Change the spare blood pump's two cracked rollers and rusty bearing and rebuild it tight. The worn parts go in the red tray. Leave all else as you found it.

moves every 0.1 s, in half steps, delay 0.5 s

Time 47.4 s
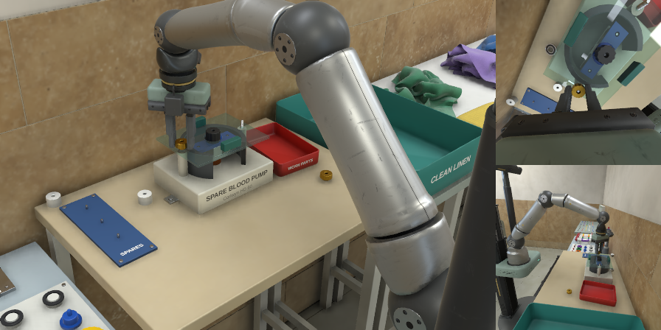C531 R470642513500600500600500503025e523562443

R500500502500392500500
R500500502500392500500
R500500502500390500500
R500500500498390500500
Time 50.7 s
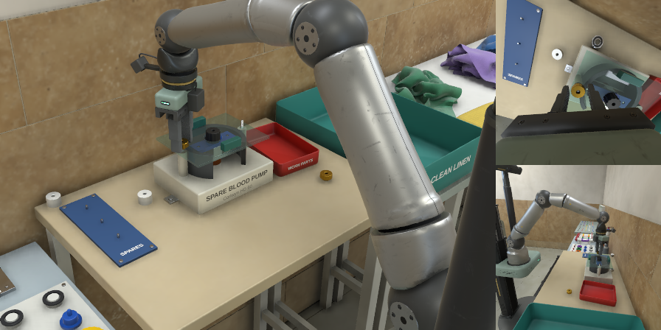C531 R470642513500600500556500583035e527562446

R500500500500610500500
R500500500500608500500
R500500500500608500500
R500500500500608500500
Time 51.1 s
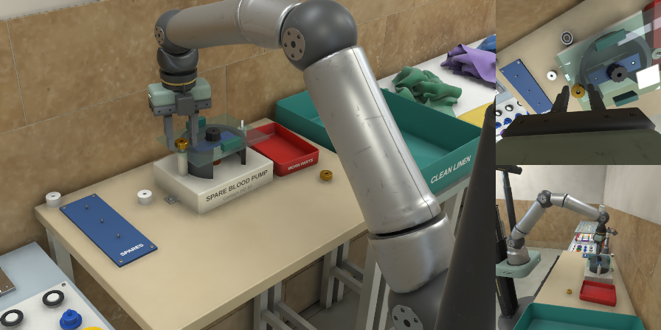C531 R470642513500600500599500515035e523562443

R500500500500608500500
R500500500500608500500e487504491
R500500500500608500500
R500500500500608500500
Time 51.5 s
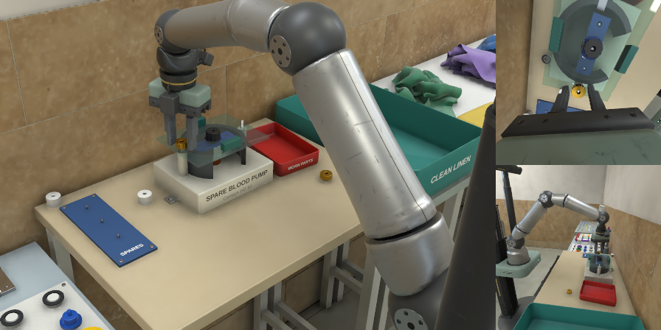C531 R470642513500600500584500445035e520562441

R498500500500592500500
R500500500500548500500
R502500500500514500500
hold
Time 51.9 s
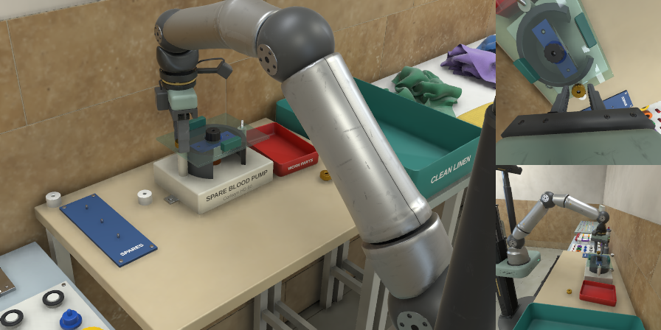C531 R470642513500600500506500400035e516563437

R500500500500498500465
hold
hold
hold
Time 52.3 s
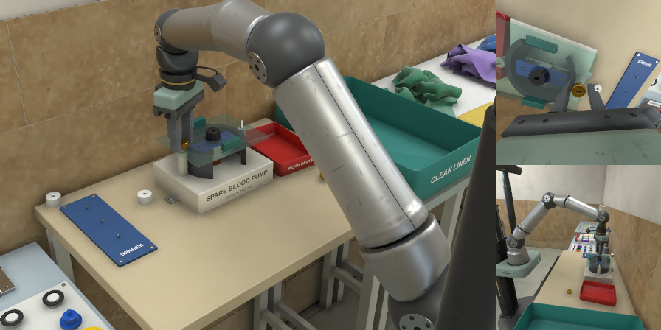C531 R470642513500600500455500411035e513564436

R500500500500484500500
R500500500500440500500
R500500500500404500500
R500500500500394500500
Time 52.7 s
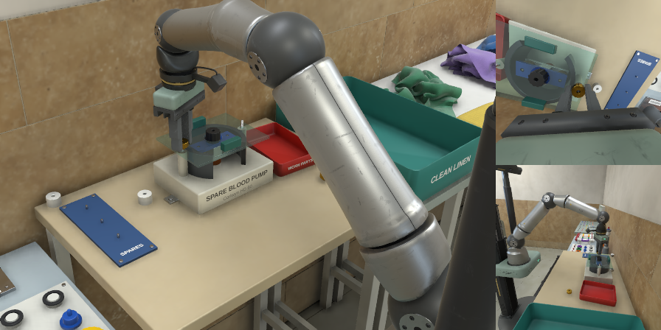C531 R470642513500600500455500411024e513564436

R500500502500392500500
R500500502500392500500
R500500500500392500500
R500500500500392500500
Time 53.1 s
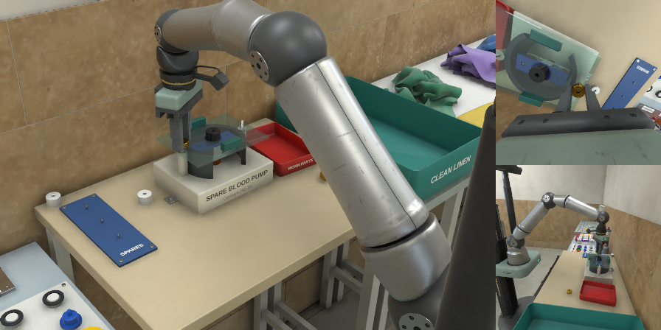C531 R470642513500600500484500401024e516563437

R500500500500392500500
R500500500500392500500
R500500500500392500500
R500500500500390500500
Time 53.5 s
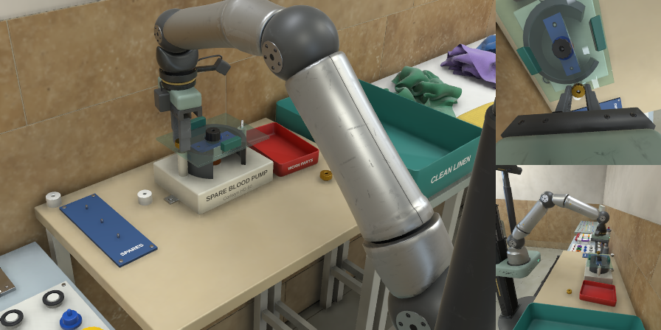C531 R470642513500600500562500421024e520562440

R500500500500390500500
R500500500500392500500
R500500500498392500500
R500500500498392500500
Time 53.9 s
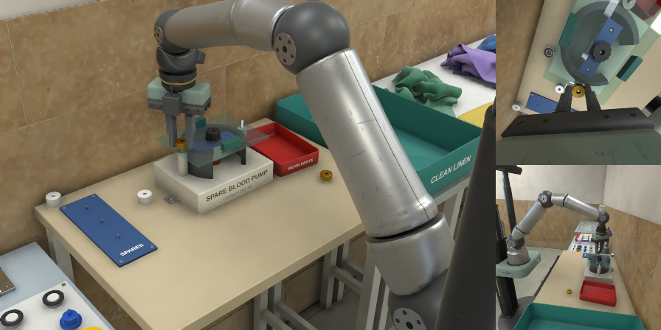C531 R470642513500600500600500492024e524562443

R500500500500392500500
R500500500500390500500
R500500500498390500500
R500500500498392500500
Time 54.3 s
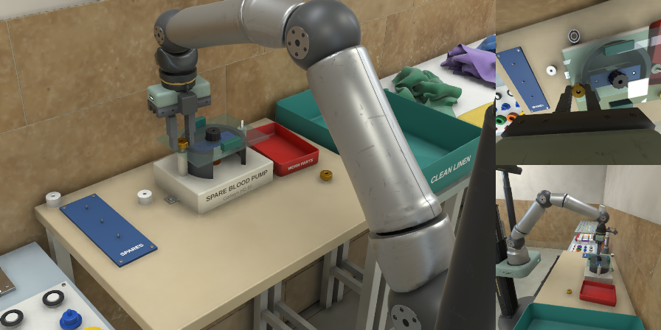C531 R470642513500600500572500569024e528562446

R500500500500392500500
R500500500498392500500
R502500502498392500500
R500500502500392502500
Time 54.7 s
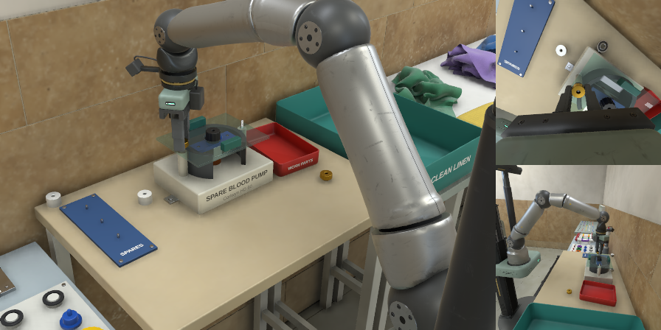C531 R470642513500600500497500600024e531563449

R500498500500408502500
R500494500500450500500
R500490500
hold
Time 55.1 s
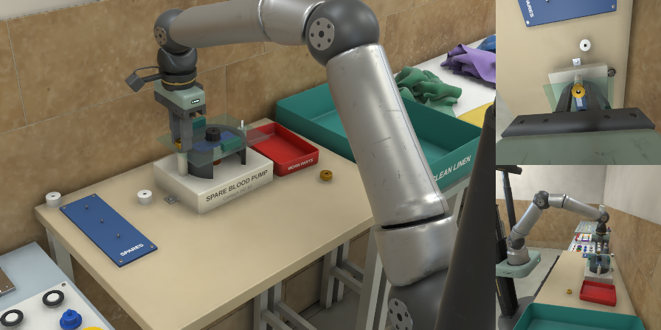C531 R470642513500600500425501566024e535564453

R500498500
hold
hold
R500482500
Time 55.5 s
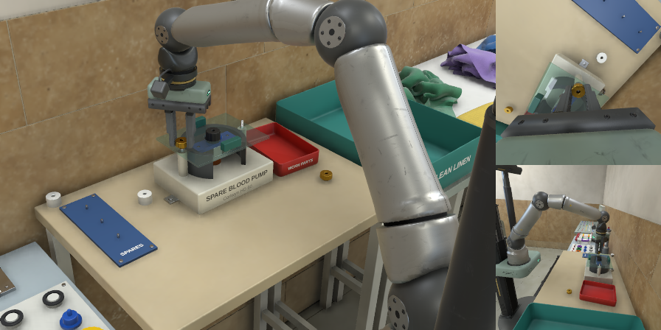C531 R470641513500600500402500518024e537564455

R500462498500502500500
R505456493500512500500
R514464482500528500500
R527476462500548500500
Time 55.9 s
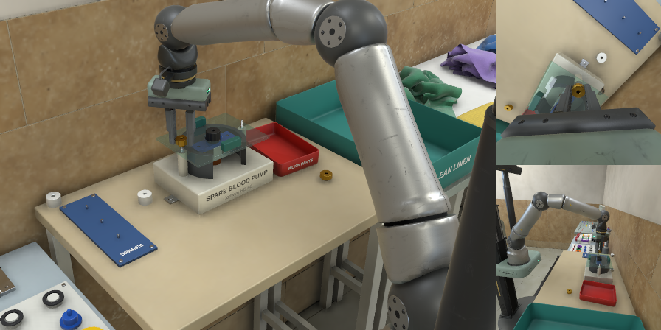C531 R470641513500600500402500518024e537564455

R541490443500568500500
R554506429500584500500
R560522422500594498500
R557542425498598498500
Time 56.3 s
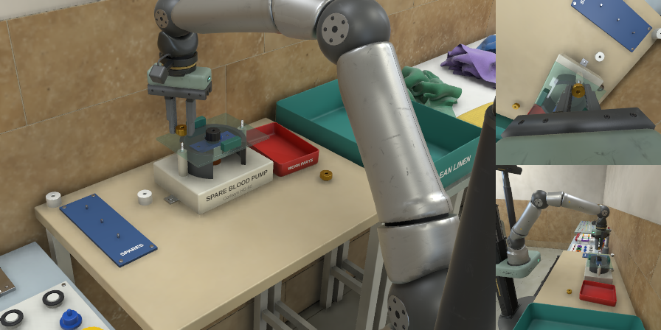C531 R471633512500600500403500525024e538563453

R549562434498600500500
R538580448500600500500
R528590460500598500500
R517590477500590500500
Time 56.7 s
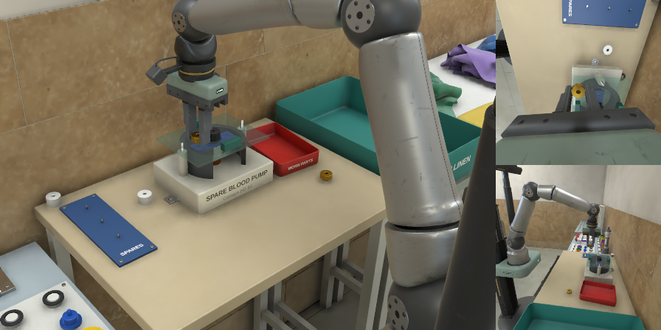C531 R483634496500600501438499579024e545550435

R510582488500576500500
R505566493500550500500
R501548496500526500500e489512524
R500524500
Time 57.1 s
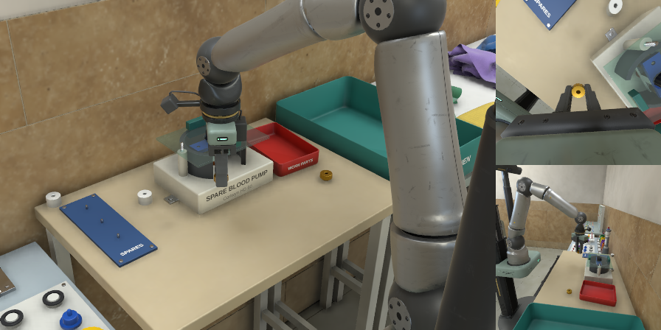C531 R492651484500600500510500599024e546547427

hold
R500500500
hold
hold
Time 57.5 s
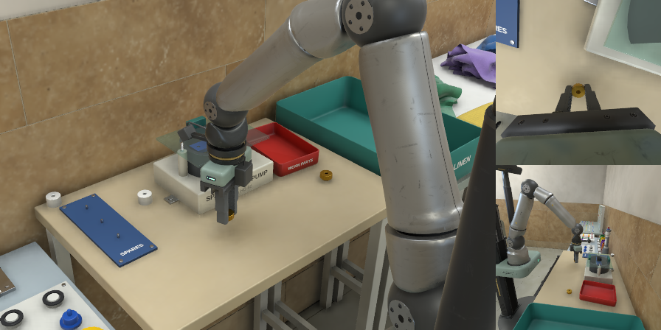C531 R493666482500600500549500587024e542549432

R500504500
R498508500
R498510500
R500510500
R502510500
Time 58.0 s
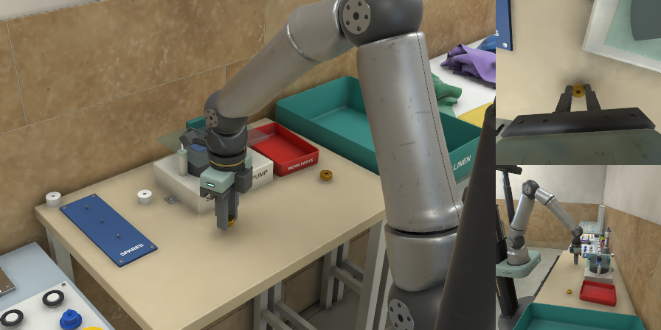C531 R493667482500600500549500587024e542550433

R500510500
hold
hold
R500502500500500500510
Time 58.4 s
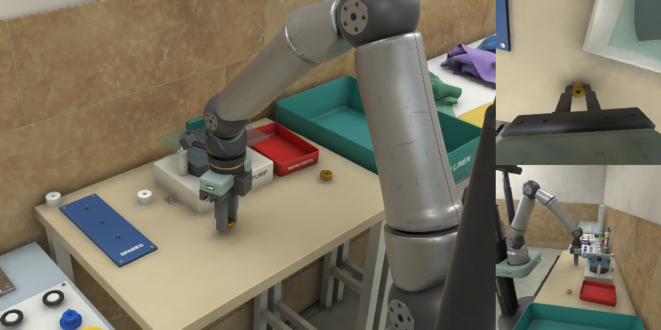C531 R493669482500600500549500587024e541550434

hold
hold
hold
R500496500
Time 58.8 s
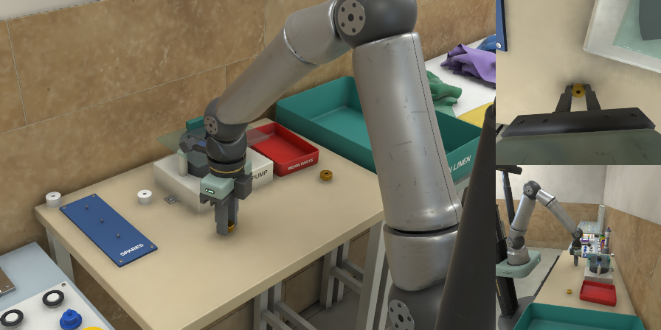C531 R493670482500600500549500587024e540551435

R500476500
R500454500500506500500
R502432502500538500500
R500418508500572500503
R501408518500592500500
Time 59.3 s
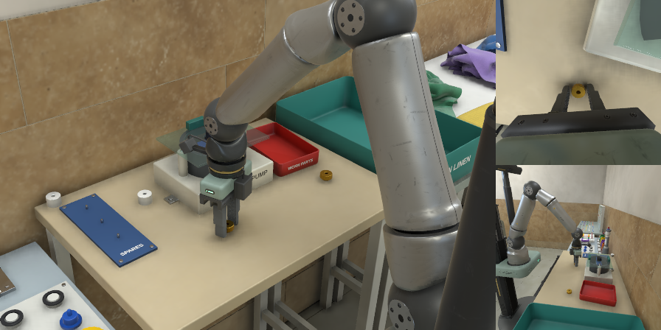C531 R493670482500600500549500587034e540551435

R501410529500600500500
R503418547500604500500
R504430566500604500500
R503450582498602500500
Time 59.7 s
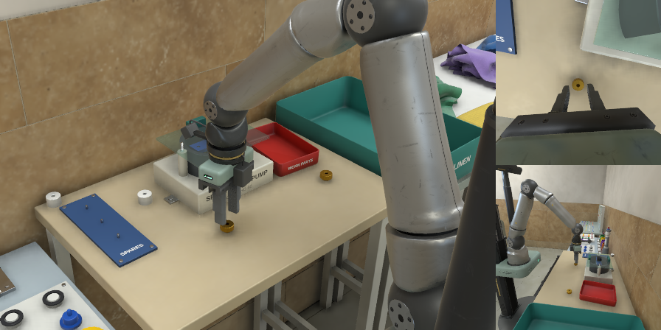C531 R493658483500600500566500575034e544547427

R504470588500598500500
R504490584500588500500
R503504570500576500500
R502522545500554500500
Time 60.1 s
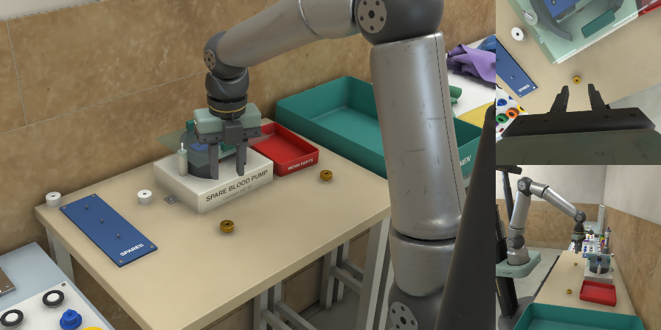C531 R494639491500600501600500508037e544546425

R500536522502532500500
R500540508502514500500
R500538502
R502524500
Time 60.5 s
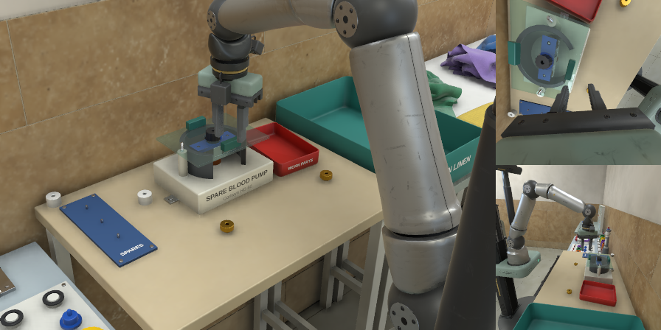C531 R494633510500600499581500441037e537552435

R500508500500500500463
hold
R500500500
hold
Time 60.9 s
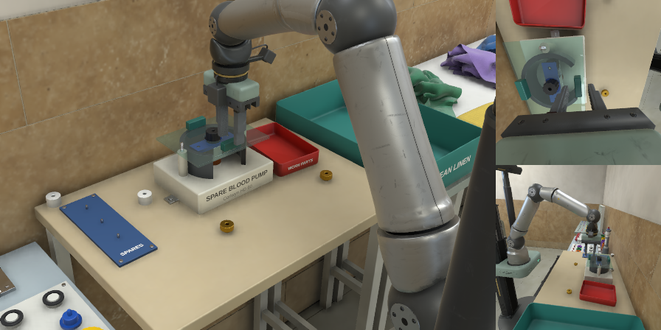C531 R494640514500600500566500425037e535554438

hold
hold
R500484500
R500466500
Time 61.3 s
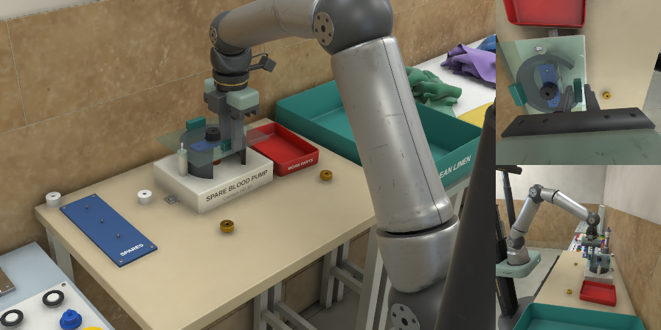C531 R495643514500600500566500425013e535555439

R500450500
R504446499
R519458487
R535474476
R554486463
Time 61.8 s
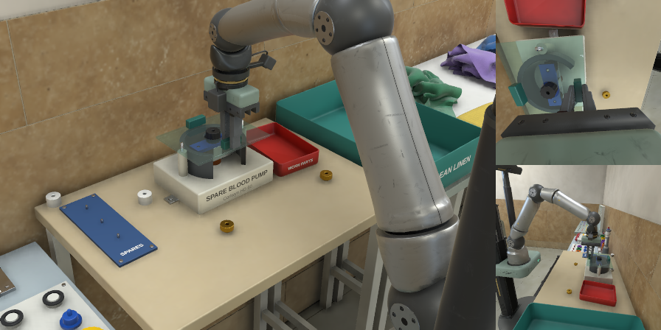C531 R495640514500600500566500425013e535554438

R568492454
R577498447
R581506446
R581520446
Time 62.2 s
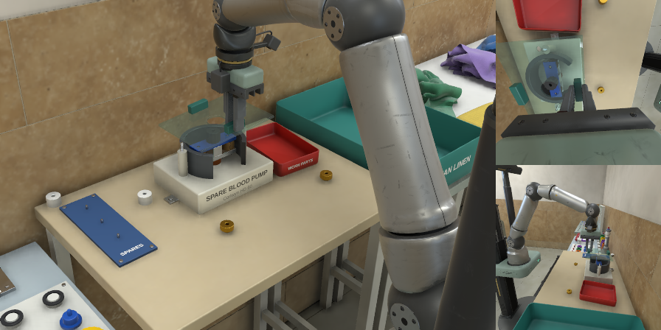C531 R497631512500600500566500425013e537552435

R575532449
R568550454
R558564460
R544578472
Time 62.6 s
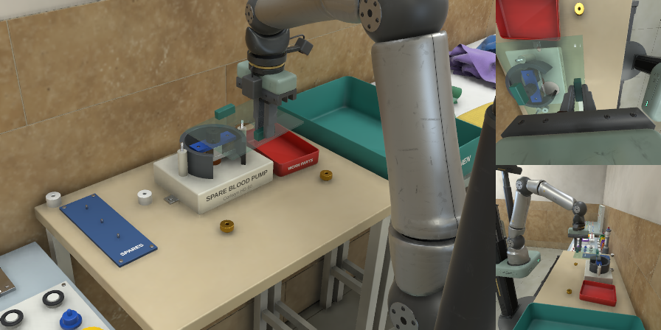C531 R513630502500600500566500425013e546546425

R530586479
R517584487
R509572494
R504558499
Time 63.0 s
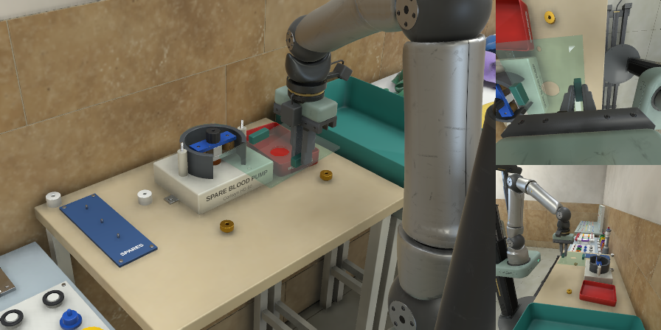C531 R530642490500600500566500425013e555542414

R502542498
R500522498
hold
hold
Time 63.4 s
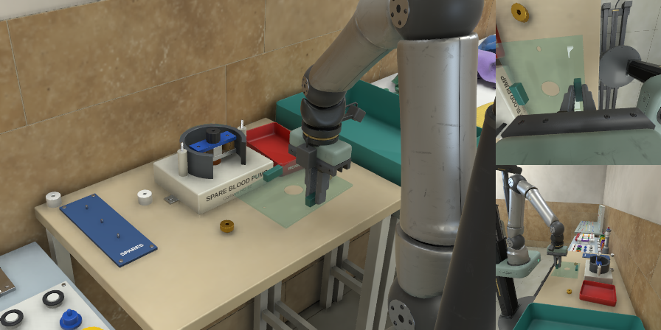C531 R535660487500600499566499425013e552543420

hold
hold
hold
R500504500502500500500
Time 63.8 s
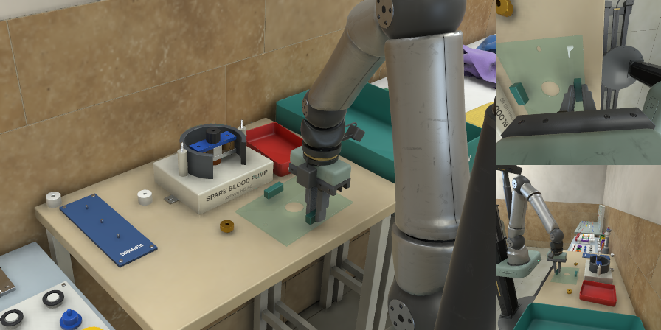C531 R535666487500600500566500425013e551545424

R500508500
R500510500
R502510500
R502514500
R500514500
R500510500
hold
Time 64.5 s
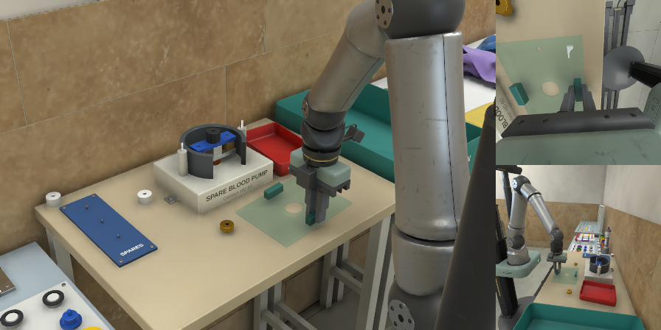C531 R535667487500600500566500425013e550545424

hold
R500500500500500500500
hold
hold
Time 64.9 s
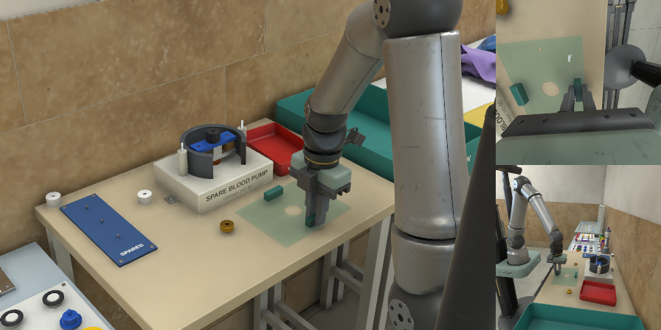C531 R535669487499600499566501425014e550545426

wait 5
R500500500500500500510
hold
hold
hold
R500496500
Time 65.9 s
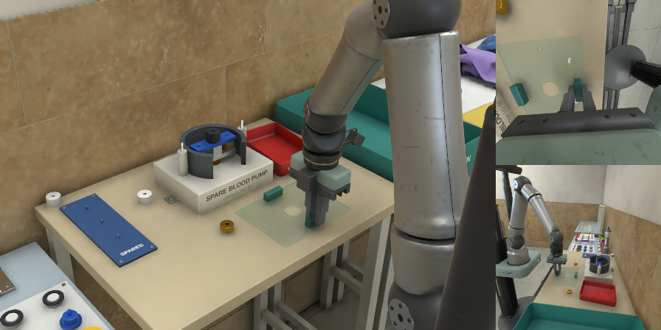C531 R535669487499600500566500425013e550545426

R500476500500500498500
R500454500500504498500
R496430501500518498500
R490412508500532498522
R476404520500540500500
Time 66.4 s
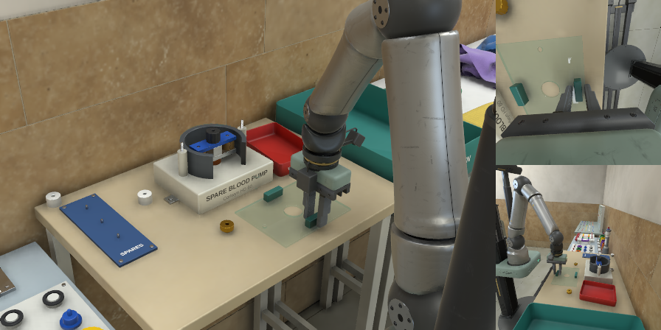C531 R535668487499600499566500425023e550545425

R460408531500544500500
R443424542500546500500
R431440552500546500500
R421458560500544500500
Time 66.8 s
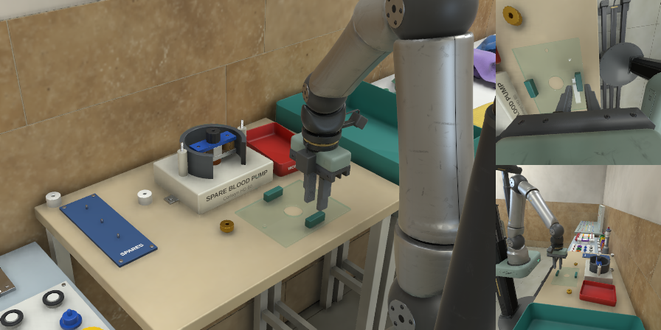C531 R534654488500600500556500417032e553542417

R417472564500544500500
R414484565500546500500
R414492567500546500500
R414500567502546500500
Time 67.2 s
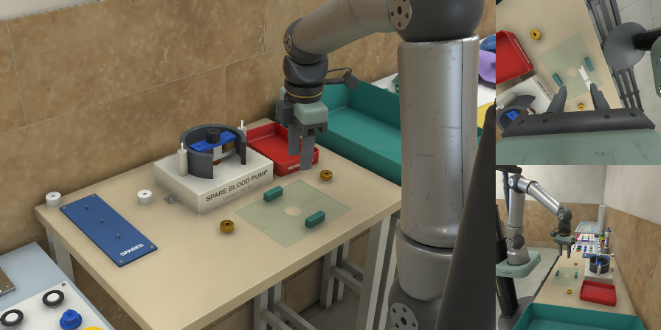C531 R523636497500600500524500403045e551543418

R417508564502544500500
R426514555500538502500
R440522546502532502500
R464536530502524500500
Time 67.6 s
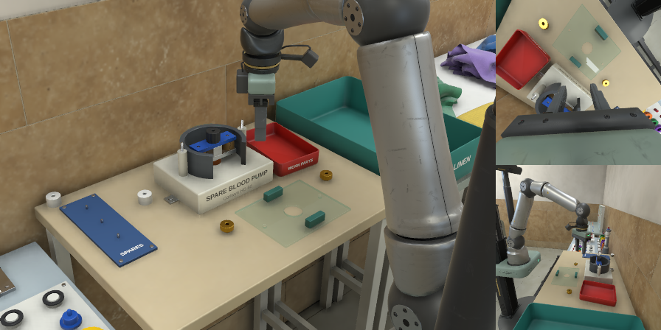C531 R504631511501600499489500401045e538550431

R483544513500514500500
R495546505
R500540502
R500522500502500500500
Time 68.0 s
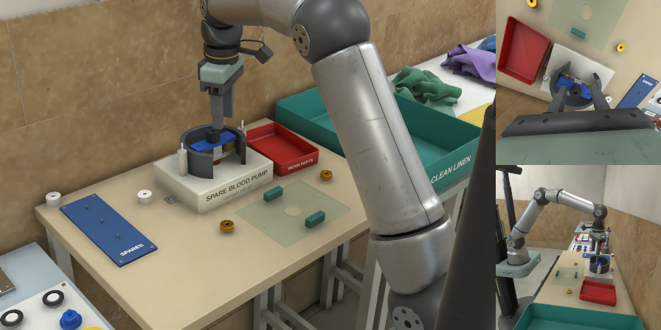C531 R489633522500600499463499407045e528558441

R500508500502500500460
R500500500500500500460
R500500500500500500460
R500500500500500500490
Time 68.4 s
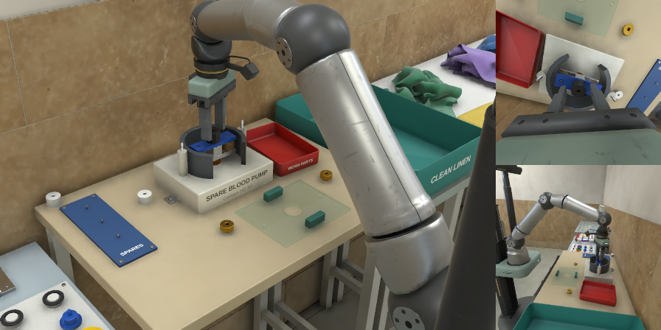C531 R485644526500600500454500411045e523564446

R500500500500500500490
R500500500500500500490
hold
hold
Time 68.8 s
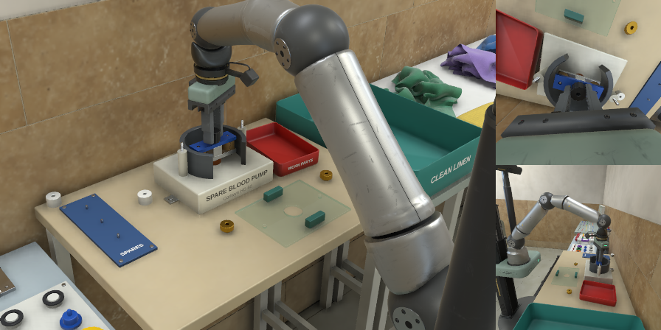C531 R485645525500600500454500411027e523564446

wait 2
R500500500500454500500
R500500500500408500500
R500500500500392500500
R500500500500390500500
R500500500500390500500
R500500500500392500500e528500515
R500500500500392500500
R500500498500392500500
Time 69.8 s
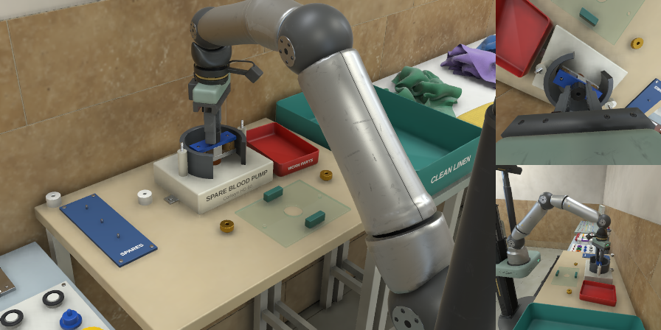C531 R485645525500600500497500400027e526564448

R500500498500392500500
R500500498500392500500
R500500498500392500500
R502500498500392500500
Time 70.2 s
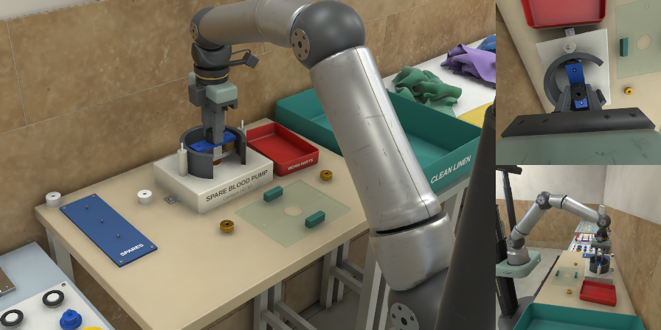C531 R485645526500600500565500424027e530564450

R502500498500390500500
R502500498500390500500
R502500498500392500500
R502500498500392500500
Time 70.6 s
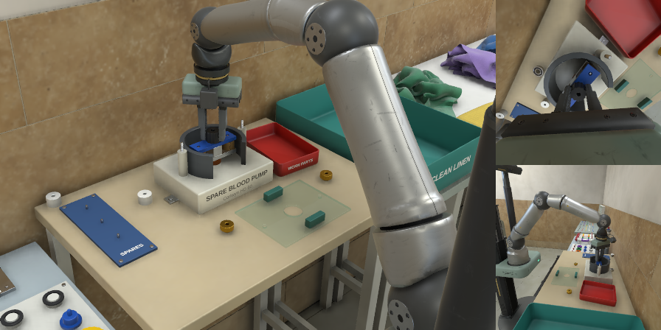C531 R485645526500600500600500507027e535564453

R502500498500392500500
R502500498500392500500e525508519
R502498500500390500500
R502498500500390500500
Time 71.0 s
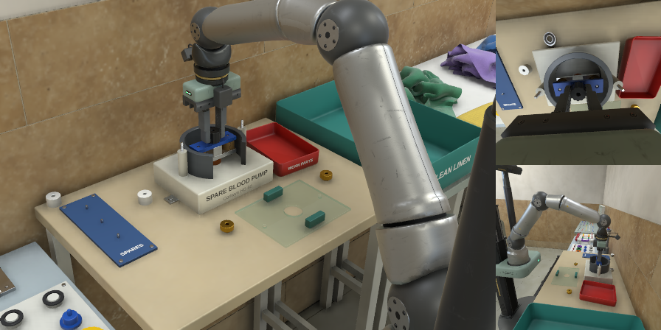C531 R485645526500600500569500572027e538565455

R502498500500392500500
R502498500500394500500
R502498500500392500500
R502498500500398500500
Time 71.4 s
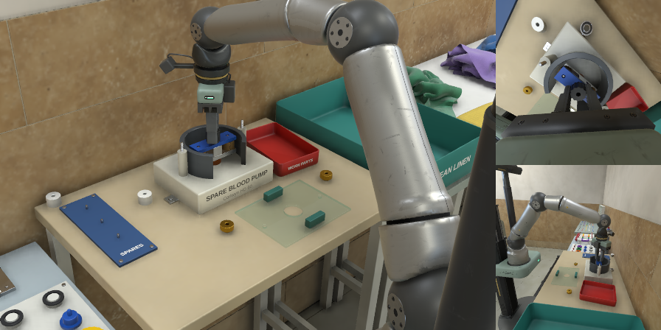C531 R485645525500600500483500599027e544567460

R502498500500438500500
R502498500500478500500
hold
hold
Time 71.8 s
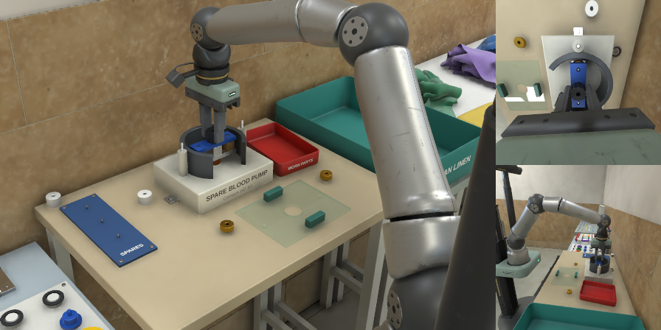C531 R485645525500600500416500554027e548569463

R500500500500500500500
hold
hold
hold
